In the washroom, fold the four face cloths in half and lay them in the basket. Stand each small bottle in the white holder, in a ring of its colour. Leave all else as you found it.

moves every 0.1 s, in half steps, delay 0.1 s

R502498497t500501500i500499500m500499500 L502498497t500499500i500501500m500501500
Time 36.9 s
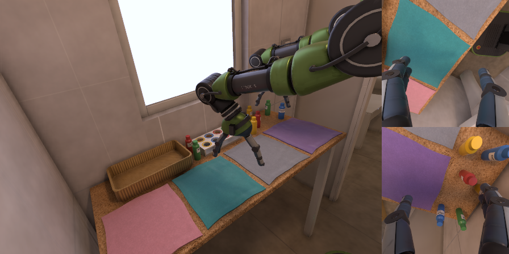C527 R592595473500600500415500553126t500425646i512574647m488574647e629511418 L525595373500600500585500447126t500575645i512426647m488426647e567511323

R501498496502494501500t500509500i500491500m500491500 L502498497502494501500t500491500i500509500m500509500
R502496494504484505500t500512500i500488500m500488500 L503498495504484505500t500488500i500512500m500512500
R501496488507476507500t500511500i500489500m500489500 L503498492506476509500t500489500i500511500m500511500
R500496483508472510500t500510499i500490499m500490499 L503498492508472510500t500489500i500511500m500511500
R499498477509470509500t500511500i500489500m500489500 L504498491509470509500t500489500i500511500m500511500
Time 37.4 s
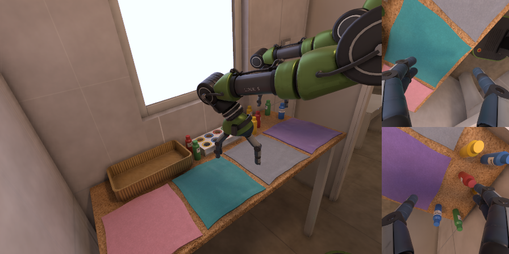C527 R592595472497600502411496545107t500437646i512561647m488561647e631514415 L526595373497600502589504455107t500563646i512438647m488438647e569513320

R498498472509468509500t500511500i500489500m500489500 L506498492509468509500t500489500i500511500m500511500
R497498469510466507500t500512500i500488500m500488500 L507498490510466507500t500489500i500511500m500511500
R495498465510466507500t500511500i500489500m500489500 L505500489510466507500t500489500i500511500m500511500
R494498459510466507500t500503500i500498500m500498500 L506500487510466507500t500499500i500501500m500501500
R495498455510466507500t500513499i500490500m500490500 L508500486510466507500t500491500i500507500m500507500
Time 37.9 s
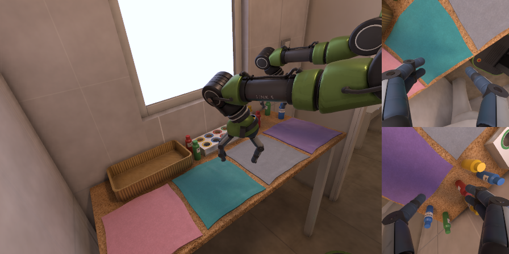C527 R591595466490599507403489521074t500454646i512545647m488545647e637522405 L526595371490599506597511479075t500547646i512454647m488454647e575520312

R494498452510464507500t500502500i500498500m500498500 L508496486511464505500t500497500i500504500m500504500
R494496449511464505500t500513498i500489499m500489499 L509494484511464505500
R492492445512464504500t500498500i500500499m500500499 L509492484511464505500t500493499i500506499m500506499
R490490442510464502500i500501500m500501500 L509490484512464504500t500483497i500513498m500513498
R489486439510462502500 L509486484512462504500t500495500i500504500m500504500
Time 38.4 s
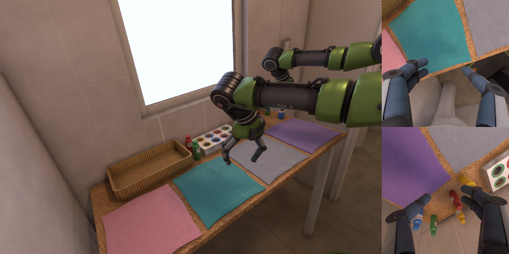C527 R589594456483598511402484493059t500462645i512538646m488538646e645528392 L528594369483598510598516507062t500540646i512460646m488460646e582525304

R490482437510462502500 L510484482512462501500t500505500i500496500m500496500
R490480434512462501500 L510480482512462501500t500510501i500493501m500493501
R489476432512462501500 L510476482512462501500
R489474429510462500500 L510474482513462499500
R489472429510460500500 L511472481511462498500i500499500m500499500
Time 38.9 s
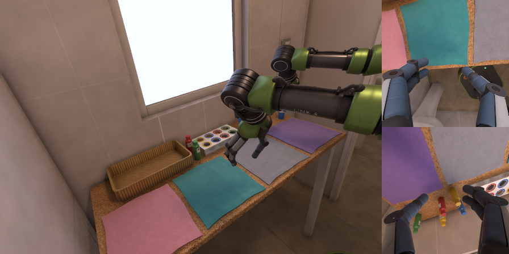C527 R587590442479597514408485464066t500458645i512541647m488541647e653531381 L529590365479597513592515536064t500541645i512460647m488460647e589529295

R489470429511460498500 L511470481511460498500
R487468428511460498500 L511468481511460498500
R488466426511460495500 L511466481511460495500
R487464425511460495500 L511464481511462495500
R487464425509462494500 L511462481511462495500
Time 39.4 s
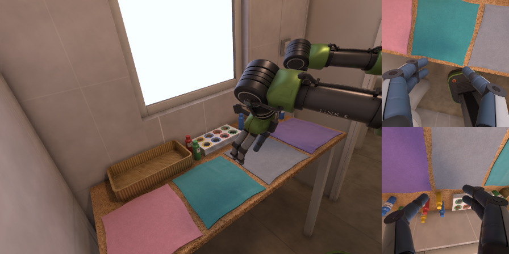C527 R584583426477596515423491437066t500458645i512541647m488541647e662533374 L531584361477596514577509563065t500542645i512459647m488459647e597532288

R485462426508462496500 L511462481511460495500
R488462426507460493500 L511462481509460494500
R488460426507460493500 L511460481507460493500
R488460426507460493500 L510458482507460493500
R487460428507460493500 L510458482509460491500
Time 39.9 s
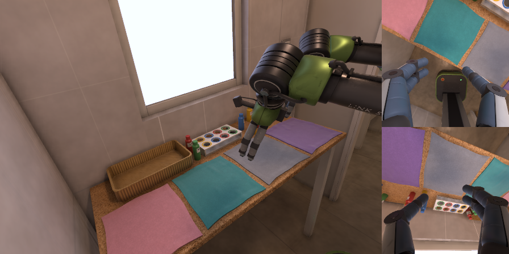C527 R581575410477596515445500417066t500458645i512541647m488541647e667533372 L533575357477596514555501583065t500542645i512459647m488459647e604533282

R486458429506460492500 L510458482509462491500
R488458430504462491500 L510460482507462490500
R488460433504462491500 L510460482504462491500
R488460433504462491500 L509460484504462491500
R489462436504462491500 L509460484504462491500
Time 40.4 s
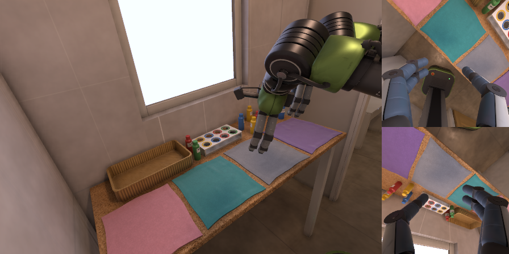C527 R578566395480597513472507404066t500458645i512541647m488541647e668533372 L535567354480597512528494596065t500542645i512459647m488459647e608533279

R489462439502462490500 L509462484504462491500
R490464442501462488500 L509464484502462490500
R490464444501462488500 L509464487501462488500
R491466450501464488500 L508466489501464488500
R492468453500464490500 L507468490500464490500
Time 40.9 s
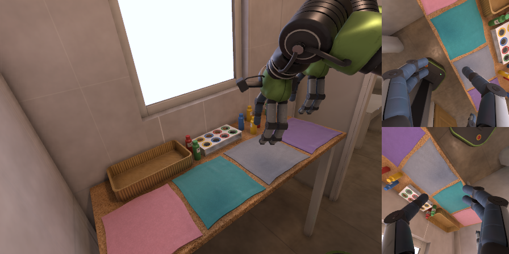C527 R575558382485598510501510401066t500458645i512541647m488541647e665533372 L537559350485598510499490600065t500542645i512459647m488459647e610533277

R492472455498464489500 L505470489500464490500
R494474459498464489500 L507472490498466489500
R494476464498466489500 L507474490498466489500
R496478468497468491500 L506478492496468488500
R497480473495468489500 L505482493495468489500
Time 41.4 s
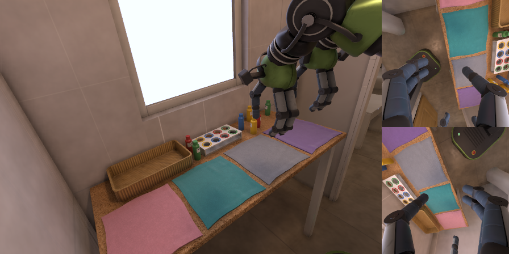C527 R573553373491599506528508404066t500458645i512541647m488541647e661533370 L538553348491599506472492596065t500542645i512459647m488459647e609533278

R498484479495468489500 L503484495495468489500
R497488483494470488500 L502488497494468491500
R498492489494470491500 L504490498494470491500
R499494494496478492500 L503494500496478492500
hold
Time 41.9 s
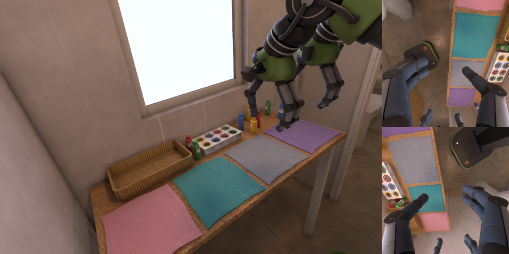C527 R572550368499600501550501413066t500458645i512541647m488541647e658532370 L538550347498600501450499587065t500542645i512459647m488459647e607533280

R504498498498496499500
hold
hold
hold
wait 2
R503498500 L503498500
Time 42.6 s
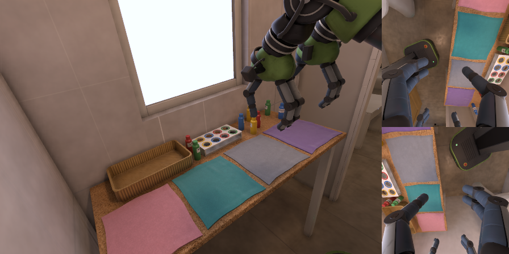C527 R572550368500600500553500415066t500458645i512541647m488541647e657532370 L538550347500600500447500585065t500542645i512459647m488459647e606533281

hold
L504498498
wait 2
L503498500
B501500500
B507501500
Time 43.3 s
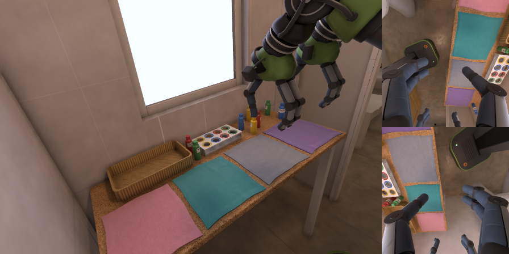C527 R573550368500600500553500415066t500458645i512541647m488541647e657532370 L539550347500600500447500585065t500542645i512459647m488459647e606533281

B516503500
B528505500
B538506500
B546508501
B551509501
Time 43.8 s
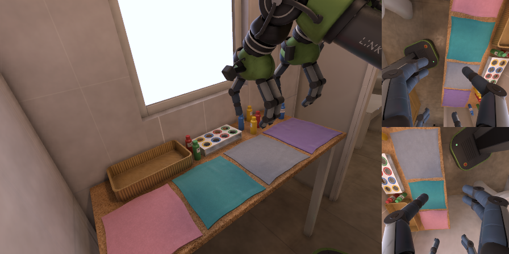C527 R561549373499600500553501415066t500458645i512541647m488541647e647532374 L527549352499600500447499585065t500542645i512459647m488459647e596533285

B555509500
B555509500
B553509501
B548508501
B542507500
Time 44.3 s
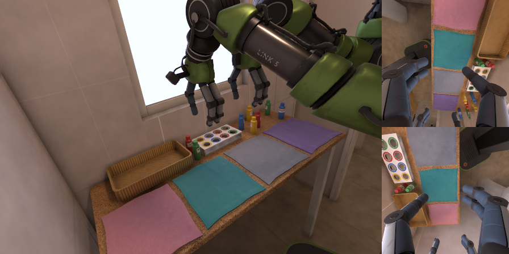C527 R533550384500600500553500415066t500458645i512541647m488541647e621532385 L499550363500600500447500585065t500542645i512459647m488459647e569533296

B534506500
B524504500
B512502500
hold
hold
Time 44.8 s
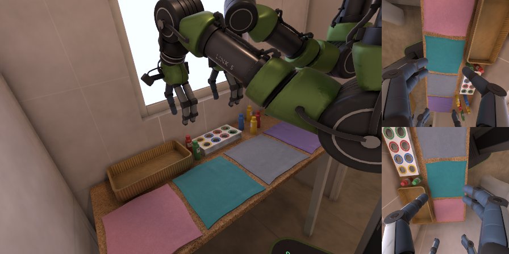C527 R520550389500600500553500415066t500458645i512541647m488541647e606532391 L486550368500600500447500585065t500542645i512459647m488459647e555533302

hold
hold
R495502504
hold
hold
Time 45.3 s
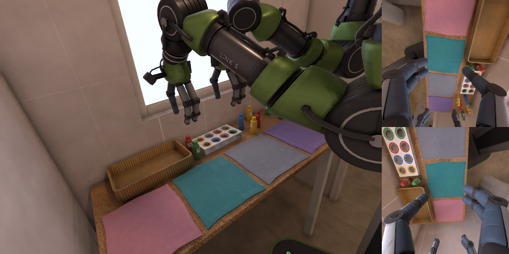C527 R521550389500600500553500415066t500458645i512541647m488541647e606532391 L487550368500600500447500585065t500542645i512459647m488459647e555533302

hold
hold
hold
hold
hold
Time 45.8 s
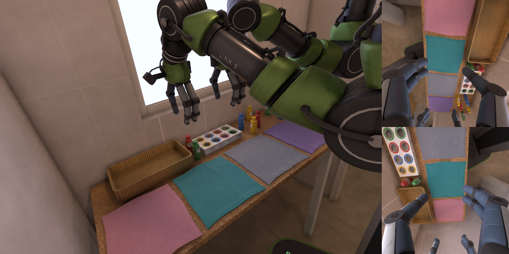C527 R522549389500600500553500415066t500458645i512541647m488541647e606532391 L488550368500600500447500585065t500542645i512459647m488459647e555533302

hold
R503504500 L503504500
R503514500e500516500 L504514498e500516500
R504526498e500530500 L504526498e500530500
R503538500e497544500 L503538500e498544503
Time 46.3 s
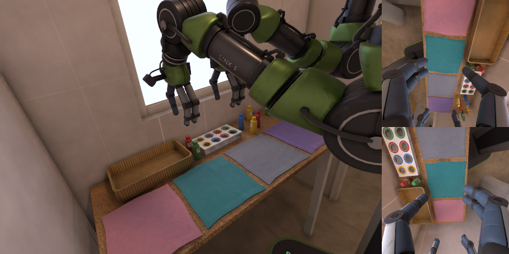C527 R521551389500600500553500415066t500458645i512541647m488541647e606533391 L487551368500600500447500585065t500542645i512459647m488459647e555533302

R503548500e500548500 L502548501e499548502
R502560501e504552501 L502558501e501550498
R503564500e504552501 L503562500e505552496
R503558500e502552501 L503558500e502552497
R501552498e500552500 L503552500e500552500
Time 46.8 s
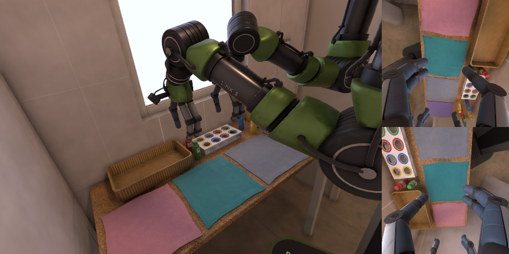C527 R521563389500600500553500415066t500458645i512541647m488541647e607543391 L487563368500600500447500585065t500542645i512459647m488459647e555543302

R501550498e498552499 L501550498e499552502
R501550498e498552499 L501550498e499552502
R503552500e500552500 L501552498e500552500
R503550500e500552500 L503550500e499552502
R503550500e500552500 L503550500e499552502
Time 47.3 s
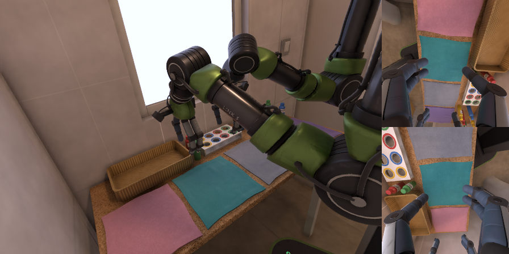C527 R521576389500600500553500415066t500458645i512541647m488541647e607557391 L487576368500600500447500585065t500542645i512459647m488459647e555557301

R503548500e498552499 L503548500e499552502
R503550500e498552499 L503550500e499552502
R502552501e500552500 L502550501e499552502
R502552501e500552500 L502552501e499552502
R503550500e500552500 L500550500e499552502
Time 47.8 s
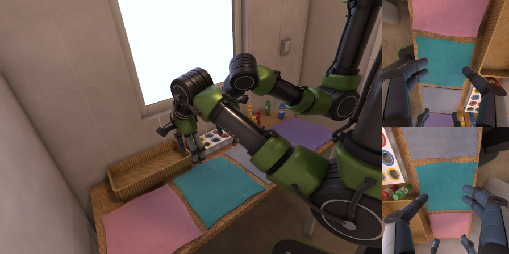C527 R521586389500600500553500415066t500458645i512541647m488541647e607566391 L488586368500600500447500585065t500542645i512459647m488459647e555566301

R501548498e498552499 L501548498e499552502
R501550498e498552499 L501550498e500552500
R501550498e498552499 L503550500e500552500
R503550500e500552500 L503550500e500552500
R503550500e500552500 L503550500e500552500
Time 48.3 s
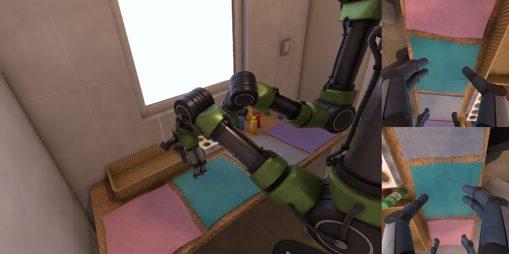C527 R521597389500600500553500415066t500458645i512541647m488541647e607577391 L487597368500600500447500585065t500542645i512459647m488459647e555578301

R503548500e498552499 L503548500e499552502
R502542501e496552499 L503542500e495552504
R502532501e494544498 L503530500e494544505
R500518500e496528499 L501518498e495528504
hold
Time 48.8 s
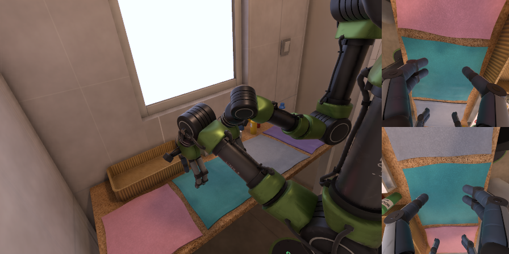C527 R521607389500600500553500415066t500458645i512541647m488541647e606588391 L488606368500600500447500585065t500542645i512459647m488459647e555589302

hold
L503500500
hold
R503500500
R503500500
R503506500t500505500i500495500m500495500 L502506501t500495500i500505500m500505500
R503516500 L504516501
R504528498t500505500i500495500m500495500 L506528502t500495500i500505500m500505500
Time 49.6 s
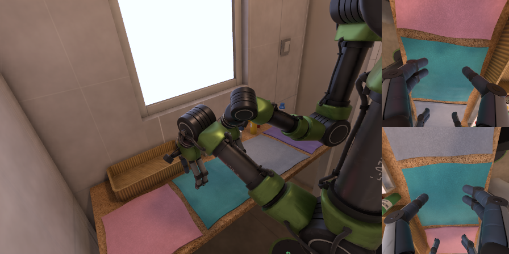C527 R521607389500600500553500415065t500459645i512540647m488540647e606590391 L488607368500600500447500585064t500541645i512460647m488460647e555590302

R504536498t500505500i500495500m500495500 L509536501t500496500i500505500m500505500
R504542498t500507499i500495499m500495499 L508540503t500493499i500505499m500505499
R503544500t500503500i500497500m500497500 L510544502t500498500i500503500m500503500
R503544500t500507499i500494499m500494499 L509544504t500493499i500505499m500505499
R506544499t500499500i500500501m500500501 L508544503t500501500i500500501m500500501
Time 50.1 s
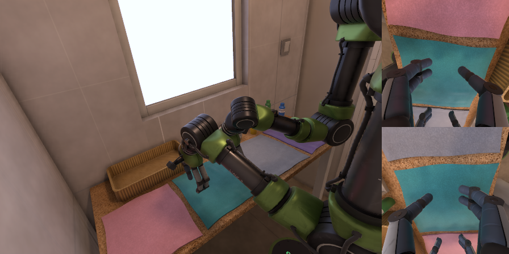C527 R522615389500600500553500415048t500467645i512533646m488533646e610590392 L489615368500600500447500585048t500533645i512467646m488467646e558590299

R506542499i500501500m500501500 L508540503i500499500m500499500
R504538498500500500500 L509538501t500503501
R504528498 L507528500i500499500m500499500
hold
hold
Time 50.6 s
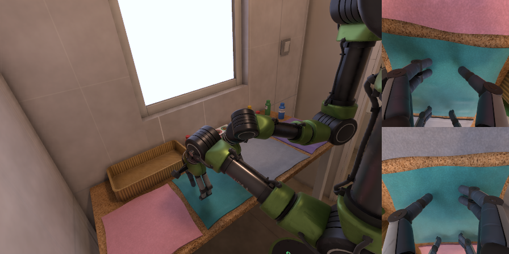C527 R522624389500600500553500415049t500467645i512533646m488533646e613590393 L490624369500600500447500585050t500534646i512467646m488467646e560590297

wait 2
R502500501 L503500500
R502504501 L503502500
R500506500 L503506500
R501506498 L500506500
R501506498 L500508500
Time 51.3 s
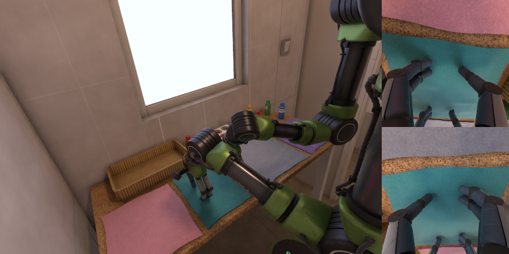C527 R522625389500600500553500415049t500467645i512533646m488533646e613590393 L490625369500600500447500585050t500534646i512467646m488467647e561590297

R503506500 L501508498
R503506500 L501508498
R500506500
R500506500t500499501
hold
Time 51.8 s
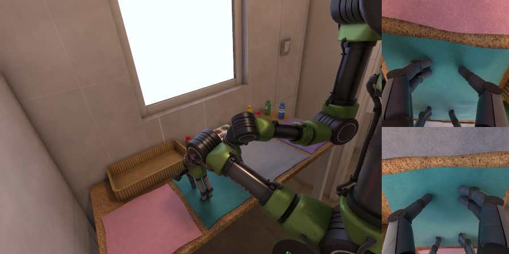C527 R522626389500600500553500415049t500466645i512533646m488533646e613590393 L490626369500600500447500585050t500534646i512467646m488467646e561590297

hold
Rm500500501 L501504498
Ri500501501
hold
R503504500m500501501
Lt500501500m500501501
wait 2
Rt500503500i500498500m500498500 Lt500497499i500502500m500502500
Rt500507498i500495499m500495499 Lt500491498i500506499m500506499
Rt500511498i500492499m500492499 Lt500487497i500509498m500510498
R500504500 L500506500t500487497i500510498m500510498
Rt500511497i500489498m500489498 Lt500487497i500512498m500514498
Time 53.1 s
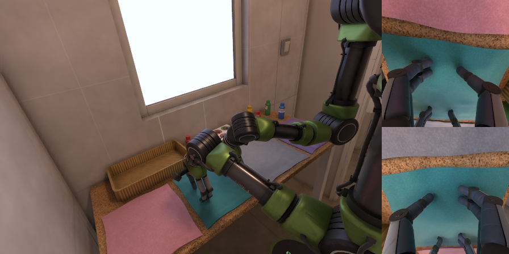C527 R522626388500600500553500415043t500471645i512531646m488531646e613590393 L490626369500600500447500585041t500527644i512470646m488468646e561590297

Rt500508498m500489498 Lt500493499i500508499m500510499
R500504503t500503500i500494499m500492499 Lt500499500i500504500m500508499
R500504503t500499501m500496500 Lt500502502i500502501m500505500
Rt500498502i500499501 L502504501t500503502i500500501m500503500
Rt500497502m500499501 Lt500503502i500500501
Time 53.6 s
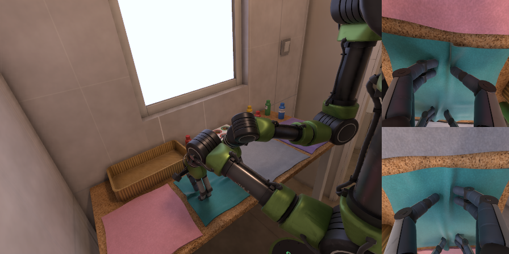C527 R522626388500600500553500415025t500480643i512523645m488523645e613590393 L490626369500600500447500585025t500519642i512478645m488475645e561590297

R500504503i500500501 L502506501
R500506503 Lt500503501i500499501m500502500
Rt500497501
Rt500495501i500502501m500501501 Lt500504501i500497501m500500501
R500504503t500493501i500504501m500503501 Lt500506501i500496501m500498501
Rt500493501m500504501 Lt500506501i500495501
Rt500493501i500505501 Lt500506501i500495501m500498501
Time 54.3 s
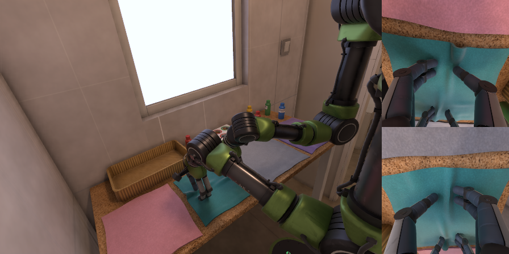C527 R522626389500600500553500415029t500477645i512523646m488524646e613590393 L490626369500600500447500585031t500524645i512477646m488475646e561590297

Rt500494501i500505501m500504501 Lt500505501i500494501m500498501
Rt500496501i500503501m500502501 Lt500501501i500498501m500501501
Lt500498499i500500501m500501500
Rt500501500i500500501m500499500 Lt500494499i500504500m500504500
Rt500505499i500497499m500496499 L503506500t500491498i500506499m500506499
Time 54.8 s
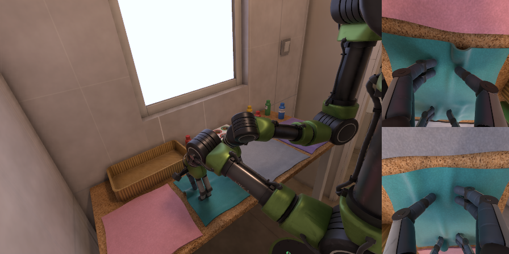C527 R522626389500600500553500415034t500474645i512524646m488525646e613590393 L490626369500600500447500585034t500526645i512476646m488474646e560590297

Rt500510497i500493498m500492498 Lt500487496i500510497m500510497
Rt500516495i500488497m500487497 Lt500486495i500513497m500513497
Rt500522491i500482494m500481494 L500504500t500486494i500514496m500515496
Rt500518493i500484495m500483495 Lt500491498m500511498
Rt500509497i500490497m500489497 L500504500t500497501i500505500m500505500
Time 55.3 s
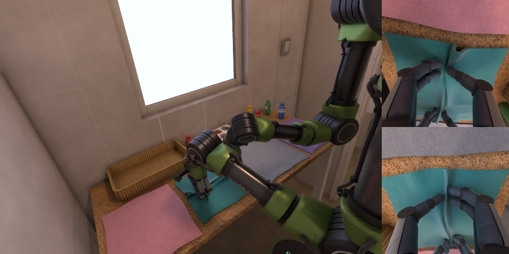C527 R522626389500600500553500415002t500492639i512512642m488512643e613590393 L490626369500600500447500585005t500509640i512488643m488486643e561590297

R502502501t500499503i500498501m500498501 Lt500502503i500501501m500500502
R503504500t500497504i500500502m500500502 L503504500t500504503i500500502m500499502
R503506500t500495504i500502502m500502502 Lt500504503
Ri500502502m500502502 Lt500504503i500499502m500498502
Rt500495502i500503502m500503502 Lt500504502i500498501
Rt500495502 Lm500497501
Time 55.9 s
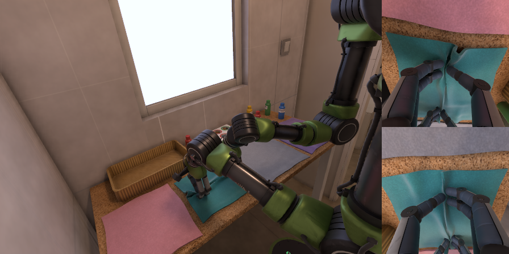C527 R522627389500600500553500415001t500491642i512509643m488509644e613590393 L490626369500600500447500585006t500511643i512489645m488487645e561590296

Rt500493503i500506503m500506503 Lt500505501i500495501m500496501
Rt500490503i500509503m500509503 Lt500507502i500493502m500494502
Rt500490503i500510503m500510503 Lt500507502i500493502m500494502
R503504500t500489503i500511503m500511503 Lt500507502i500493502m500493502
Rt500489503i500512503m500512503 Lt500507502i500492502m500493502
Rt500489503i500512503m500512503 Lt500507501i500492502m500493502
